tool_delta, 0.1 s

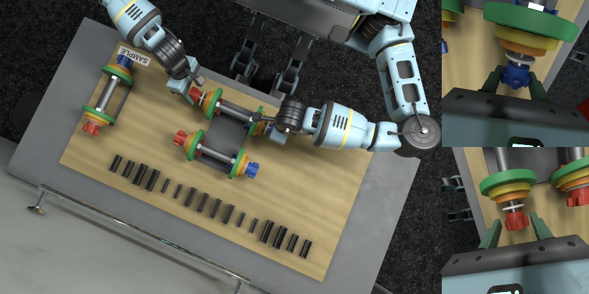R -93 1051 301, 26 93 -26, -40 -14 -90, 58. L 176 1081 178, -1 100 -4, 41 4 91, 51. Base. Camera 1160, -1 99 12, 100 1 0

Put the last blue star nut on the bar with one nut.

R499500500 L503500500515501501490 B500500500
